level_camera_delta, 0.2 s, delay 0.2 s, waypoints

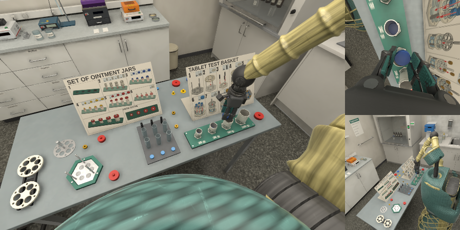R 278 609 496, 0 100 0, 15 0 99, 37. Base. Head -20 51. Camera 1602, 0 78 62, 100 0 0

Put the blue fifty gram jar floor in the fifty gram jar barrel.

R501501500500500500463 B500500500 E501500
